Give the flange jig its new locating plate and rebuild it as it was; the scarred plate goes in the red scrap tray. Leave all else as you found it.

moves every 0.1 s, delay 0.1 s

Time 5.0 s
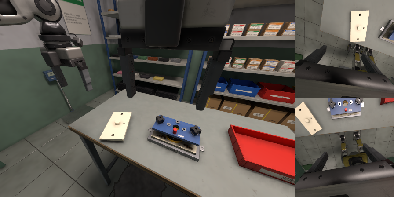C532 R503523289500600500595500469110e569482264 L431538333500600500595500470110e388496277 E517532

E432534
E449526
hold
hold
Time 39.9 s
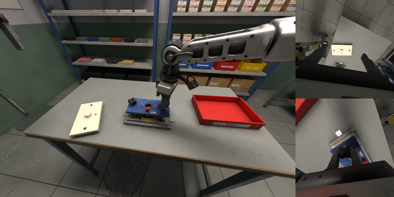C540 R518577331500600500460500408032e579507297 L390522329500600500497500600110e385493262 E501540

R500500500500444500500e501507502
R500500500500444500500
R500500500500443500500
R500500500500443500500
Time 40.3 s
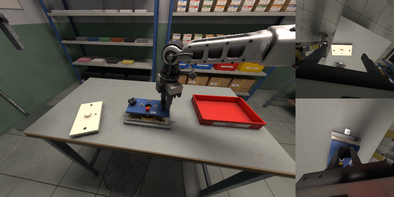C540 R518577331500600500543500410032e580510298 L390522329500600500497500600110e385493262 E501540

R500500500500443500500e501505501
R500500500500443500500
R500500500500443500500
R500500500500444500500
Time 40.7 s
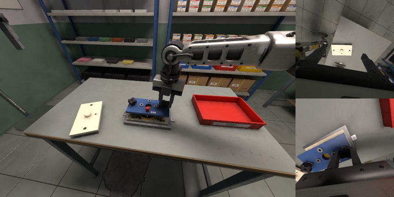C540 R518577331500600500597500474032e581513298 L390522329500600500497500600110e385493262 E501540

R500500500500444500500e500504501
R500500500500447500500
R500500500500467500500
R500500500500488500500
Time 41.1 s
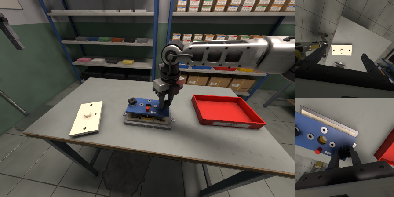C540 R518576331500600500584500554032e582516299 L390522329500600500497500600110e385493263 E501540

hold
hold
R500500500500500500520
hold
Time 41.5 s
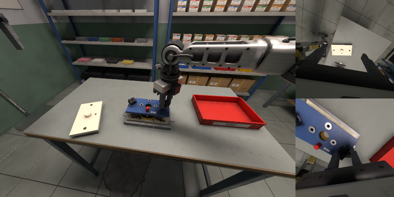C540 R518576331500600500578500562032e582516299 L390522329500600500497500600110e385493262 E501540

hold
hold
R500500500500504500500
R500500500500525500500
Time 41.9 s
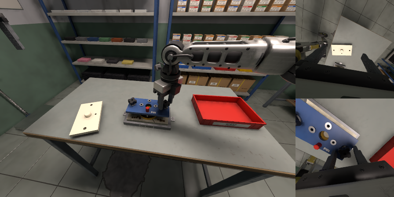C540 R518576331500600500578500562052e582516299 L390522329500600500497500600110e385493262 E501540

R500500500500547500500
R499500500500557500500e498492499
R499500500500560500500
R500500500500560500500
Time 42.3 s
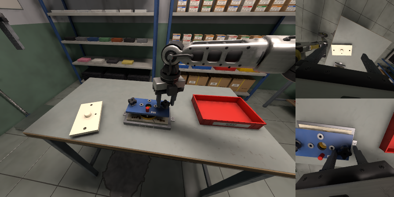C540 R517577331500600500600500509052e581515298 L390522329500600500497500600110e385493262 E501540

R501500500500559500500
R501500500500559500500e499492498
R500500500500559500500
R499500500501559500500
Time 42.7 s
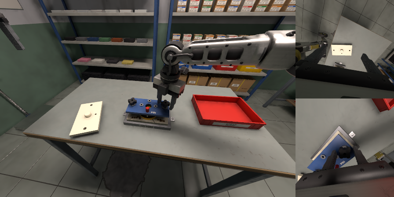C540 R518577331500600500568500427052e581512298 L390522329500600500497500600110e384493262 E501540

R500500500500560500500e497490498
R500500500500560500500
R500500500500559500500
R500500500500559500500e497490497
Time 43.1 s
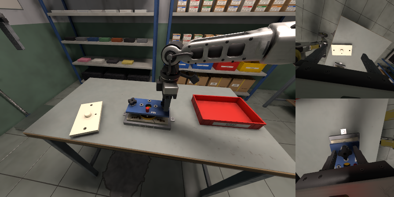C540 R518577331500600500485500401052e579508297 L390522329500600500497500600110e385493262 E501540

R500500500500555500460
R500500500501534500460
R500500499500512500460
R500500499500502500490
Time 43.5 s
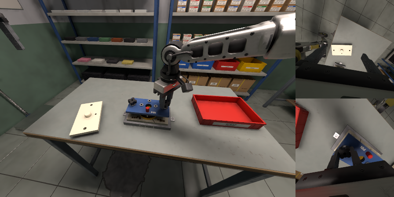C540 R518577331500600500423500437032e578504296 L390522329500600500497500600110e385493262 E501540

R500500499500496500490
R500500499500477500490
R500500499500456500500
R500500499500447500500e503507502
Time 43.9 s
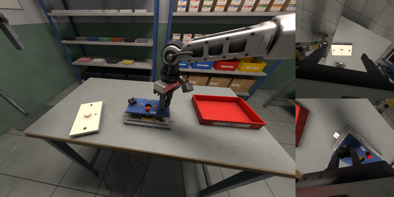C540 R517577331500600500438500422032e579506297 L390522329500600500497500600110e385493262 E501540

R500500499500445500500
R500499500500445500500
R500499500500445500500
R500499500500446500500
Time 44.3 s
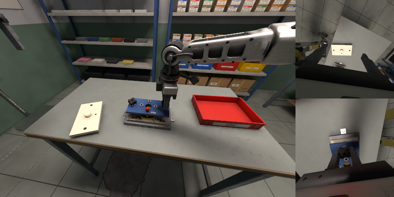C540 R517577331500600500505500400032e580509297 L390522329500600500497500600110e384493262 E501540

R500498500500446500500e501505501
R500498500500446500500
R500497500500449500500
R501499500500468500500
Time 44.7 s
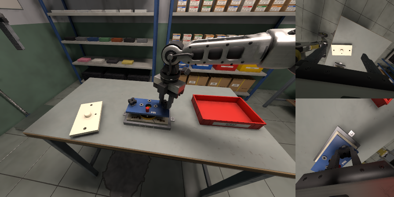C540 R517576331500600500583500444032e581513298 L390522329500600500497500600110e385493262 E501540

hold
R500500500
hold
R500499500 L501501500500500500460
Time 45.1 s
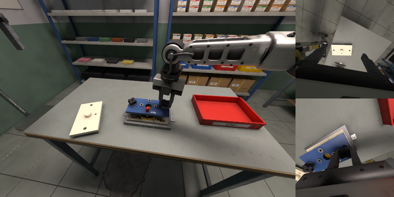C540 R518576331500600500592500460032e581513298 L390522329500600500497500600110e385493262 E501540

R500491500 L509505501500503500460
R501482500 L520510502500506500460e497507503
R509480499 L537519503500511500478
R519485497 L551527505500516500500
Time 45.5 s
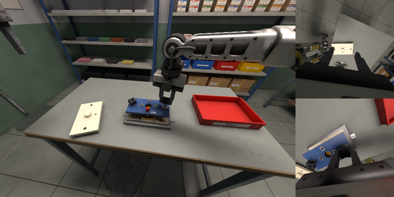C540 R518571331500600500591500460032e581512298 L397525330500600500503500600053e384494263 E501540

R536507495e530502485 L560531506500518500500
R550531494e539513481 L563532506500519500500
R552544494 L563533506500519500500
R546546494 L563533506500519499500e520496525
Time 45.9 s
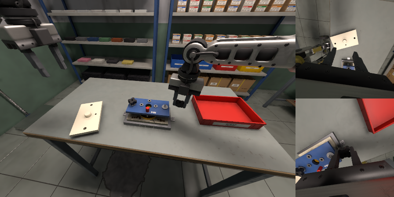C540 R535577329500600500591500459032e593513291 L423539332499600500531501595052e387495269 E501540

R530544496 L563533506500519499500e525496528
R514540498 L563533506500520499500e530498531
R505529499 L563534506500520499500e534502533
R501516500 L563534506500519499500e538505533
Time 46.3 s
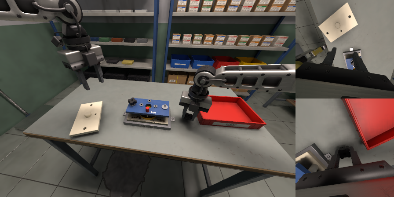C540 R546596327500600500591500460032e603522286 L450553334499600500557501582052e398493282 E501540

R500507500 L561532506500519499500e541508532
R500503500 L557529506501517499500e541510529
L543522505501513499500e533509521
L527514503500509500500
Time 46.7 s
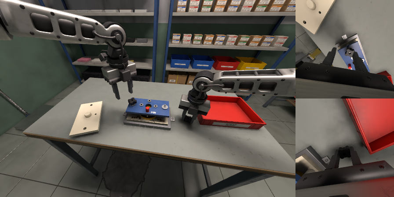C540 R546599327500600500591500459032e603524286 L477568336500600500578500563052e419498297 E501540

L513506502
hold
L500500501501500499500
hold
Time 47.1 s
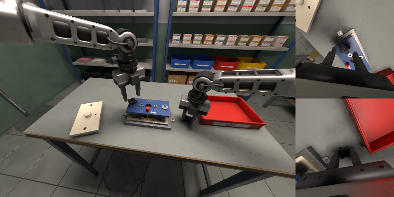C540 R547599327500600500591500459032e603524286 L481569337500600500580500560052e422498299 E501540

hold
hold
hold
R500501500500499500521 L500508500
L500516501
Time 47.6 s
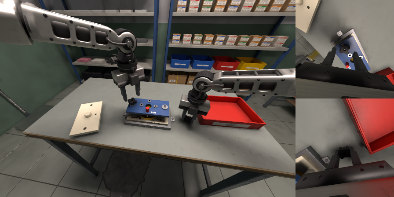C540 R547599327500600500591500460032e603524286 L480570337500600500580500560052e421499299 E501540

L500519501
R500499500 L500516500
R500494500 L500510500
R500487500 L499505500500500500460
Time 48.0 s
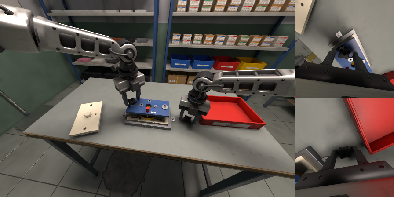C540 R547599327500600500592500460053e603524286 L480577337500600500580500560052e422502300 E501540

R500476500 L500502500500500500460
R499468500 L500500500500500500468
R499465500
R500466500 L500500500500496500500
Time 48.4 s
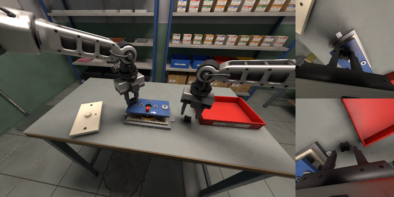C540 R546587327500600500592500460053e604520285 L480578337500600500580500560032e422502301 E501540

R500474500 L500500500500475500500
R500483501 L501500500500452500500e507489497
R500492500 L501500500500443500500
R500498500 L501500500500441500500
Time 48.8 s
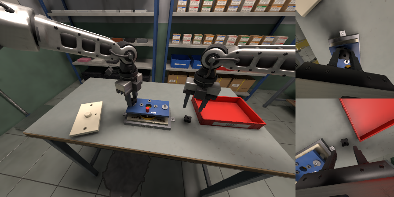C540 R547577327500600500592500460053e604516284 L480578337500600500543500590032e423500300 E501540

L501500500500440500500
L501500501500441500500e505494498
L501500501500441500500e501500500
L501500501500441500500
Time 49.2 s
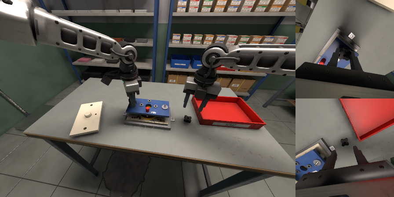C540 R547577327500600500592500460053e604516284 L480578337500600500457500590032e426496299 E501540

L501500501500441500500e500501500
L501500501500440500500e499502501
L500500501501440500500e499501501
L500500501501441500500e499501500
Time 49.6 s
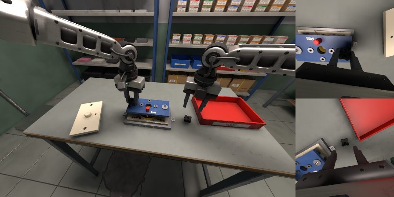C540 R547577327500600500592500460053e604516284 L480578337500600500403500522032e426496299 E501540

L500500501500441500500
L500500501500440500500e502498500
L500500501501440500500e501499500
L500500501501441500500e500501501
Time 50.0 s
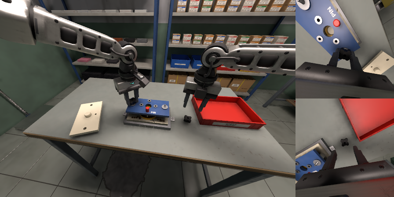C540 R546577327500600500592500460053e604516284 L480578337500600500422500438032e426496298 E501540

L500500501500441500500
L499500501500445500500
L499500501500465500500
hold
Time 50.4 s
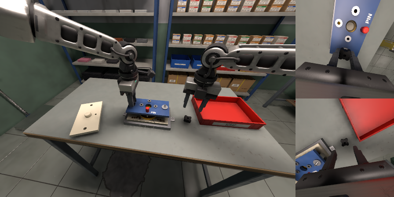C540 R546577327500600500592500460053e604516284 L480578337500600500492500400032e427494298 E501540

hold
hold
L499500501500500500521
hold
hold
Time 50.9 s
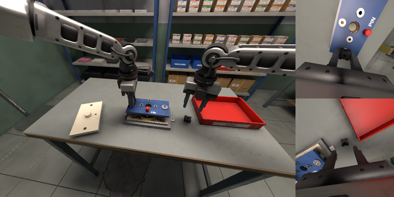C540 R546577327500600500592500460053e604516284 L480578337500600500497500400043e427494297 E501540

hold
L501500499500513500500
L501500500500536500500
L500501500500551500500
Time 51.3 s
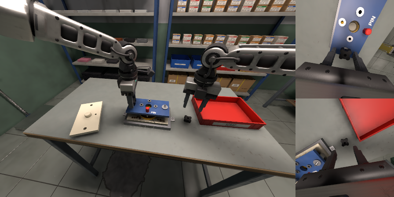C540 R547577327500600500592500460053e604516284 L480578337500600500490500401053e427494298 E501540

L500501500500556500500
L500500500500557500500
L500500500500556500500
L500500500500556500500
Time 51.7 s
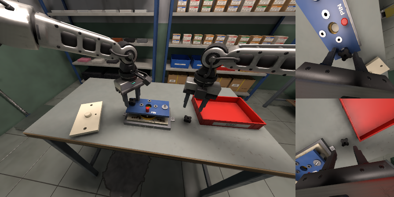C540 R547577327500600500592500460053e604516284 L480578337500600500420500439053e423500300 E501540

L500500500501557500500
L500500500501557500500
L500500500500556500500e497507502
L500500500500556500500
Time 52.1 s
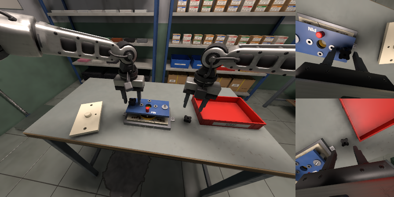C540 R547577327500600500592500460053e604516284 L480578337500600500402500520053e420505301 E501540

L500500500500557500500
L500500500500557500500
L500500500500556500500
L500500500500556501500e499505501
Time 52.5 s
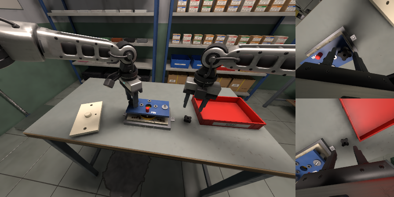C540 R547577327500600500592500460053e604516284 L480578337500600500451500587053e419509302 E501540

L500500500500557501500
L500500500500557500500
L500500500500556500500
L500500500500556500500
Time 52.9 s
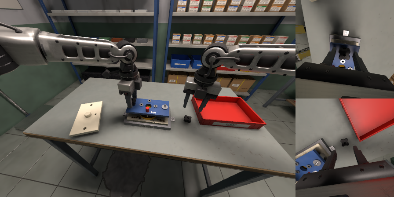C540 R546577327500600500592500460053e604516284 L480577337500600500534500594053e418512303 E501540

L500500500500557500500e499505501
L500500500500557500500
L500500500500556500500
L500500500500544501460
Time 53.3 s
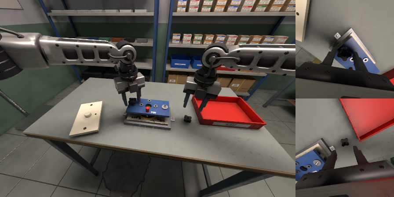C540 R547577327500600500592500460053e604516284 L480577337500600500597500526053e417515303 E501540

L500501500500521501460
L501500500500505500460
L500500500
L500500500500487500500
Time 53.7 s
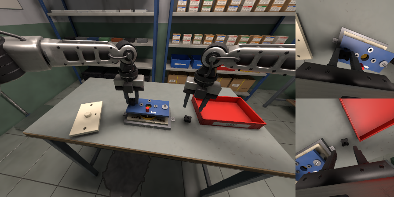C540 R547577327500600500592500460053e604516284 L480577337500600500600500497032e417516304 E501540

L500500500500464500500e501494499
L500500500500449500500
L500500500500444499500
L501500500500443499500e501492498
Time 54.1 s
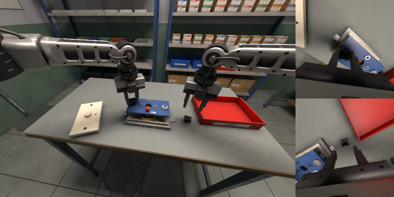C540 R547577327500600500592500460053e604516284 L480578337500600500591500541032e417514303 E501540

L501500500500443499500
L501500500500444499500
L501500500500444500500
L501500500501443500500
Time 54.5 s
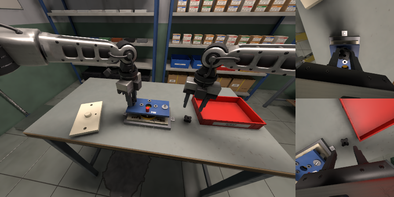C540 R547577327500600500592500460053e604516284 L480577337500600500529500596032e418511303 E501540

L501500501501443500500e503490498
L501500501501443500500
L501500501501443500500
L501500501501444500500
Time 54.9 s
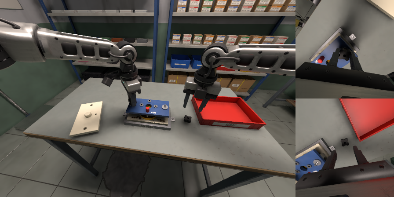C540 R547577327500600500592500460053e604516284 L480578337500600499446500584032e419508302 E501540

L501500502501444500500e505489497
L501500502501443500500
L501500502501443500500
L500500502501443500500
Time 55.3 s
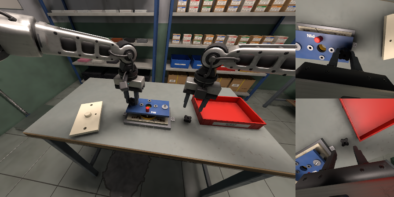C540 R547577327500600500592500460053e604516284 L480577337500600499401500515032e421504301 E501540

L500500502501443500500e508486496
L500500502501443501500
L500500502500444501500
L499500502500444500500
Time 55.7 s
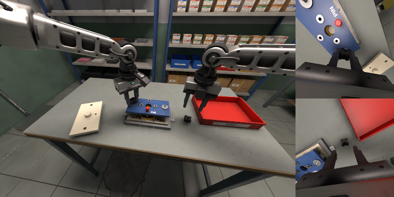C540 R547577327500600500592500460053e604516284 L480577337500600500424500435032e423499300 E501540

L499500501500443500500
L499500501500456500500
L499500501500479500500
L499500501500494500500
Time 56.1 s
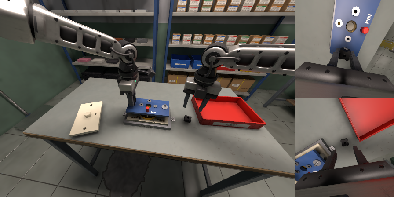C540 R546577327500600500592500460053e604516284 L480577337500600500492500400032e426495298 E501540

hold
hold
L499500501500501500521
hold
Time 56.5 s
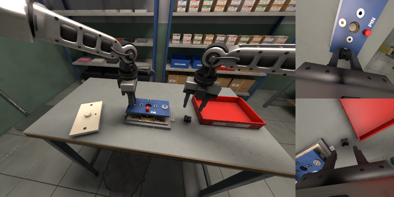C540 R546577327500600500592500460053e604516284 L481577337500600500497500400032e427494298 E501540

hold
hold
L500500500500513500500
L500500500500535501500
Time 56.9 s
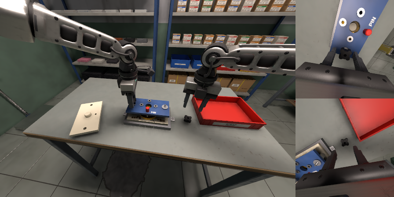C540 R547577327500600500592500460053e604516284 L480577337500600500497500400053e427494298 E501540

L500501500500551500500
L500501500500556500500
L500500500500557500500
L500500500500557500500e495508503
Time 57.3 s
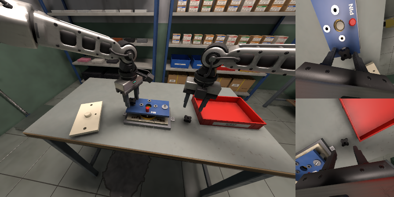C540 R547577327500600500592500460053e604516284 L480577337500600500435500424053e424499299 E501540

L500500500500556500500
L500500500500556500500
L500500500500556500500
L500500500500557500500
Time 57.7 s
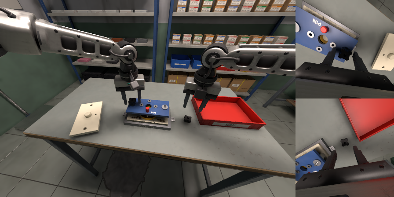C540 R547577327500600500592500460053e604516284 L480578337500600500400500499053e421503301 E501540

L500500500500557500500
L500500500500556500500e497507501
L500500500500556500500
L500500500500557500500
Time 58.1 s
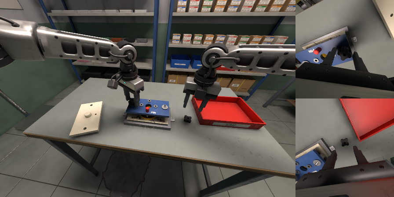C540 R547577327500600500592500460053e604516284 L480577337500600500433500575053e419508302 E501540

L500500500500557500500
L500500500500556500500e497506501
L500500500500556500500
L500500500500557500500
